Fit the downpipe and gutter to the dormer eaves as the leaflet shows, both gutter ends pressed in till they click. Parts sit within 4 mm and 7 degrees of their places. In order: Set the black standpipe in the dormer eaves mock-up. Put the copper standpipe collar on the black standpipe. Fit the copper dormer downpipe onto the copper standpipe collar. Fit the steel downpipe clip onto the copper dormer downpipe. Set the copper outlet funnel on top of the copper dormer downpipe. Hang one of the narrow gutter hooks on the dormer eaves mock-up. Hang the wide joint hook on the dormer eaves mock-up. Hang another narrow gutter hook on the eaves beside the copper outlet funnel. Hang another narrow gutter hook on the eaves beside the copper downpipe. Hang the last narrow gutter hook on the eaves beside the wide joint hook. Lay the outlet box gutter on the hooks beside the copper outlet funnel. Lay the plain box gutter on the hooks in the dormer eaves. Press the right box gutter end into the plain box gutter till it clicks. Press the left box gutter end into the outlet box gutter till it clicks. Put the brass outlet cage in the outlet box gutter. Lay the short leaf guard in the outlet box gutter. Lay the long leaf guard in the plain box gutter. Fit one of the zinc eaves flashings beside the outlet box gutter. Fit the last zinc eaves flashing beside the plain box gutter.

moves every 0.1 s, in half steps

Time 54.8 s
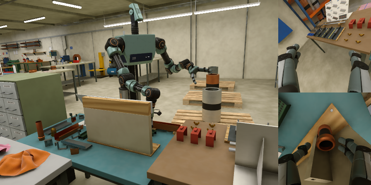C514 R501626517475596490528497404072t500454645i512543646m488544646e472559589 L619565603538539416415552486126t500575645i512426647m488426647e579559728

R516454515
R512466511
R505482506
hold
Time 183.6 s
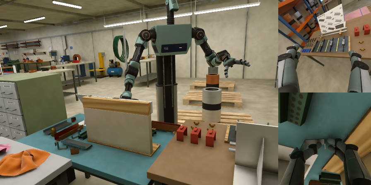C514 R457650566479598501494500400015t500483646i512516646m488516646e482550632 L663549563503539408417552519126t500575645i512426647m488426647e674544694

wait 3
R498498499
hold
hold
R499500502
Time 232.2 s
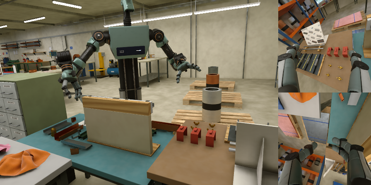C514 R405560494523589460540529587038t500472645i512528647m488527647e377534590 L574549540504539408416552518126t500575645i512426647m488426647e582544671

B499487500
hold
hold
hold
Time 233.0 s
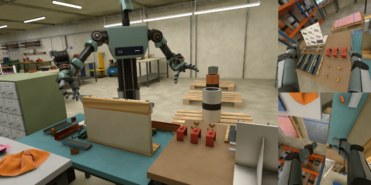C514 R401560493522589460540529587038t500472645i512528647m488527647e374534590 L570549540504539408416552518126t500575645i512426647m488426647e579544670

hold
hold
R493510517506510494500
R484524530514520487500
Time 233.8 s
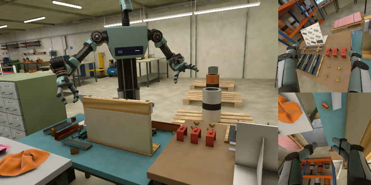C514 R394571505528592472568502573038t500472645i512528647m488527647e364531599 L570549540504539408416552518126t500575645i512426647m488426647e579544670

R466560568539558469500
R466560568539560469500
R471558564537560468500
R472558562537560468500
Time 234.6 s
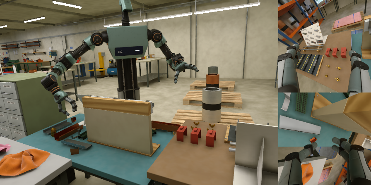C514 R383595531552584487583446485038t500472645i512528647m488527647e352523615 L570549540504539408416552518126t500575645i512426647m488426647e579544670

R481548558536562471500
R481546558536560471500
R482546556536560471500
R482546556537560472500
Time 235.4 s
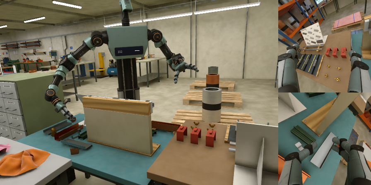C514 R375616554567568472507456410038t500472645i512528647m488527647e353525629 L570549540504539408416552518126t500575645i512426647m488426647e579544670

R477554569536560474500
R479556575536560474500
R481554574533556477500
R484548569528550481500
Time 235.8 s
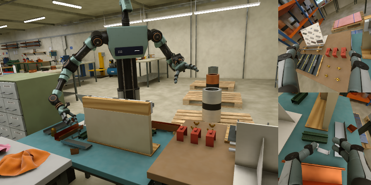C514 R370628568566565461462483409038t500472645i512528647m488527647e357530637 L570549540504539408416552518126t500575645i512426647m488426647e579544670

R489538555522540484500
R492526541515528490500
R495516527510518494500
R497510519507510495500
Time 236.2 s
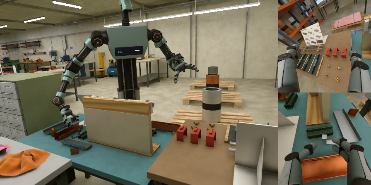C514 R368634577561564454441498419038t500472645i512528647m488527647e360532642 L570549540504539408416552518126t500575645i512426647m488426647e579544670

R500504509504506497500
hold
hold
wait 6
R501500498
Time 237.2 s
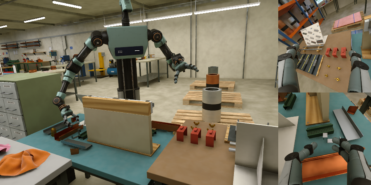C514 R368635578561564454439500421038t500472645i512528647m488527647e360532642 L570549540504539408416552518126t500575645i512426647m488426647e579544670

hold
hold
R501498503
hold
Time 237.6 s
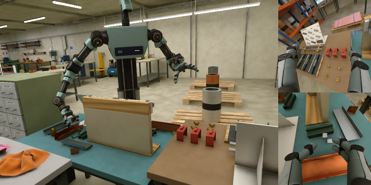C514 R368635578561564454439500421038t500472645i512528647m488527647e360533642 L570549540504539408416552518126t500575645i512426647m488426647e579544670

R503500499t500504500i500495500m500496500
R515512490500502500500t500502500i500497500m500498500
R528524481498506499500t500506499i500495499m500495499
R535530476t500501500i500499500m500499500
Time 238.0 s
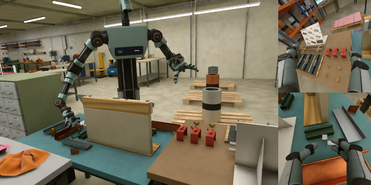C514 R370637576560564452438500422032t500474645i512524647m488525646e363535641 L570549540504539408416552518126t500575645i512426647m488426647e579544670

R535532478499504502500t500504499i500497499m500497499
R527528478t500500501i500499500m500499500
R520520483t500502500i500498500
R511510492t500505499i500496499m500496499
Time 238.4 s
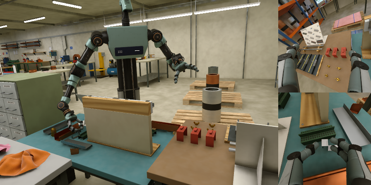C514 R376643571559564451436500423028t500477645i512523646m488523646e368541638 L570549540504539408416552518126t500575645i512426647m488426647e579544670

R504504500t500499500i500500501m500500501
hold
Ri500502501
Ri500501500
hold
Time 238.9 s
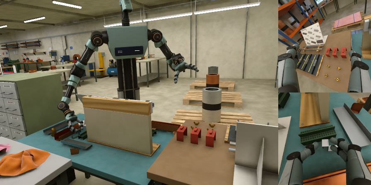C514 R377644571559564451436500423029t500476645i512523647m488523647e369542638 L570549540504539408416552518126t500575645i512426647m488426647e579544670

hold
Rt500504501i500494500m500494500
hold
Rt500505500m500494500
Rt500506500i500494500m500494500
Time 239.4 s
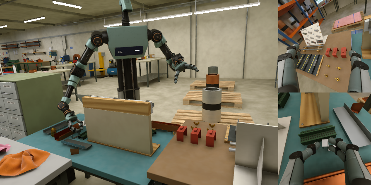C514 R377644571559564451436500423020t500480646i512517647m488517647e369542638 L570549540504539408416552518126t500575645i512426647m488426647e579544670

Rt500506500i500494500m500494500
Rt500506500i500494500m500494500
Rt500501499i500498499m500498499
Rt500504498i500497498m500497498
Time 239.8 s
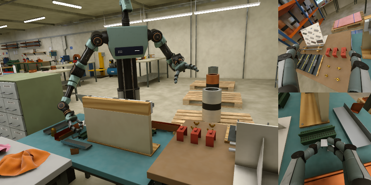C514 R377644571559564451436500423014t500483646i512514647m488514647e369542638 L570549540504539408416552518126t500575645i512426647m488426647e579544670

Rt500508496i500494497m500494497
Rt500508497i500495498m500495498
R500486500
R498466499
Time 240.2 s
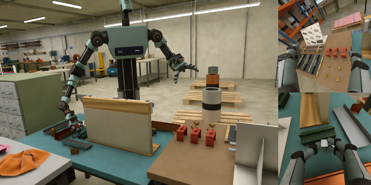C514 R377643571559564451436500423012t500484645i512514647m488514647e368541638 L570549540504539408416552518126t500575645i512426647m488426647e579544670

R499454502
R499458502
R501472503
hold
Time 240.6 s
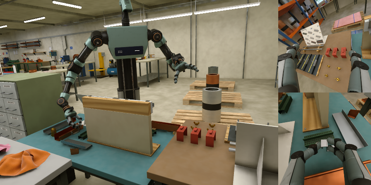C514 R377636571559564451436500423012t500484645i512514647m488514647e362534643 L570549540504539408416552518126t500575645i512426647m488426647e579544670

hold
hold
R512494524498488499500
R522490548497478501500
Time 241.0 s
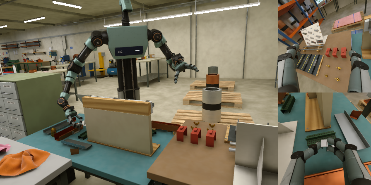C514 R378635574561564454441499420012t500484645i512514647m488514647e362534644 L570549540504539408416552518126t500575645i512426647m488426647e579544670

R524490553496476503500
R520490544497480501500
R514492525
R506496510500496500500
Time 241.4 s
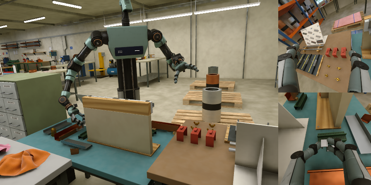C514 R382633582566564460450498414012t500484645i512514647m488514647e360531647 L570549540504539408416552518126t500575645i512426647m488426647e579544670

hold
hold
hold
hold
hold
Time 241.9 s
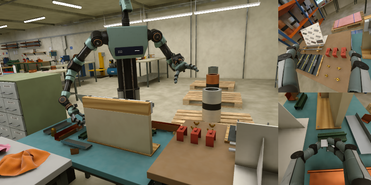C514 R382633582566564460450498413012t500484645i512514647m488514647e360531647 L570549540504539408416552518126t500575645i512426647m488426647e579544670

R499516502
R498534499499498502500
R500542500
R500536500
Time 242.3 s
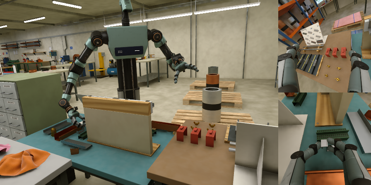C514 R381639581566564461451497413012t500484645i512514647m488514647e365536644 L570549540504539408416552518126t500575645i512426647m488426647e579544670

R501528503
R502518501
R500508500
R499502502
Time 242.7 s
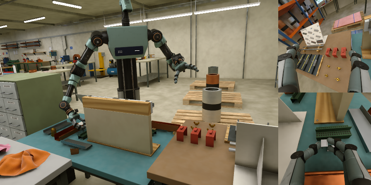C514 R381644581566564461451497413012t500484645i512514647m488514647e368540641 L570549540504539408416552518126t500575645i512426647m488426647e579544670

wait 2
Rt500503499i500497499m500497499
Rt500501500i500499500m500499500
Rt500498500i500502500m500502500
Rt500497500i500503500m500503500
Rt500496500i500504500m500504500
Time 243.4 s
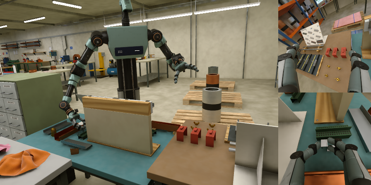C514 R381644582566564461451497413015t500483646i512515647m488515647e368540641 L570549540504539408416552518126t500575645i512426647m488426647e579544670

Rt500494500i500507500m500507500
Rt500496500
hold
Rt500499500
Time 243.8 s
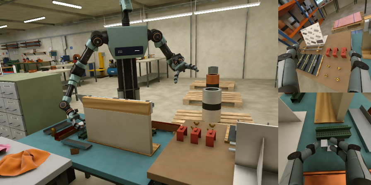C514 R381644582566564461451497413026t500477646i512521647m488521647e368540641 L570549540504539408416552518126t500575645i512426647m488426647e579544670

hold
R493492505
R479478514
R466466521
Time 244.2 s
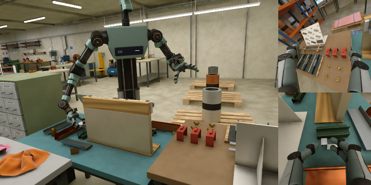C514 R379641583566565461451497413028t500477646i512523647m488522647e366539642 L570549540504539408416552518126t500575645i512426647m488426647e579544670

R458458528
R465462524
R475472518
R486484509
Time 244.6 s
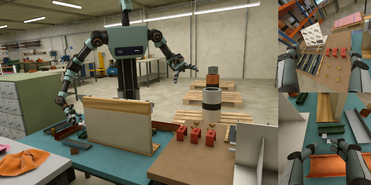C514 R372635587566565461451497413028t500477646i512523647m488522647e360531646 L570549540504539408416552518126t500575645i512426647m488426647e579544670

hold
hold
hold
hold
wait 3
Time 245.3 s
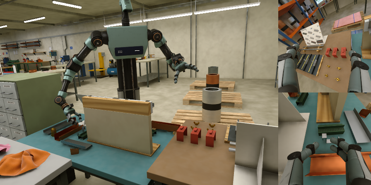C514 R372634587566564461451497413028t500477646i512523647m488522647e359530646 L570549540504539408416552518126t500575645i512426647m488426647e579544670

R495494497511502508500t500503499i500497499m500498499
R490490493524502515500t500506498i500495498m500495498
R499492488527496521500t500502499i500498499m500498499
R509498482528492524500t500504499i500497499m500497499
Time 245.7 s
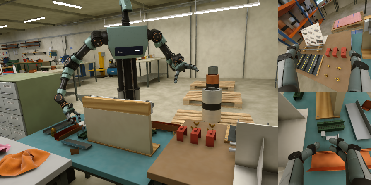C514 R371633586559575470451504413021t500481644i512519646m488519645e355525645 L570549540504539408416552518126t500575645i512426647m488426647e579544670

R507500474524490527500t500498501i500501501m500501501
R501498464520490526500
R502490449521494525500
R508484438525498522500
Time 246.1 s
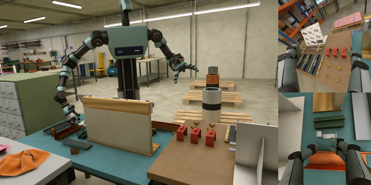C514 R371634581547587485455509411023t500479645i512520646m488520646e353523640 L570549540504539408416552518126t500575645i512426647m488426647e579544670

R515492442529500522500
R518506453529500522500
R518510466524500519500
R512506477517500516500
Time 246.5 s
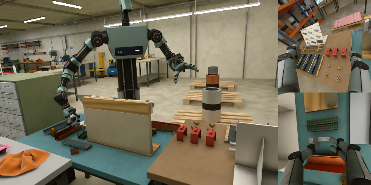C514 R374634569532595504453520414024t500479645i512520646m488520646e359533632 L570550540504539408416552518126t500575645i512426647m488426647e579544670

R505502491509500509500
R501500498
hold
hold
